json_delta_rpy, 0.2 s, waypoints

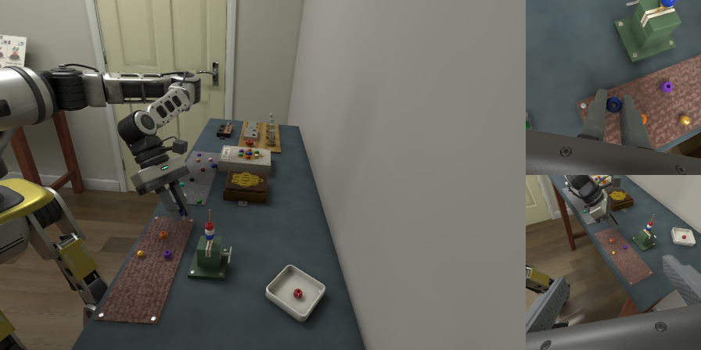R 376 -191 272, 15 84 -52, 96 -1 27, 110. L 446 156 49, 58 -10 -81, -17 -99 0, 16. Camera 789 -239 442, -32 81 -48, 91 41 9

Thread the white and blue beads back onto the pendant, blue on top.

{"right": {"position": {"x": 0.1, "y": -0.1, "z": 0.0}}, "left": {"position": {"x": 18.3, "y": -9.9, "z": 39.6}, "rotation": {"roll": 0.0, "pitch": 0.0, "yaw": -1.0}, "grip": 0.12}}
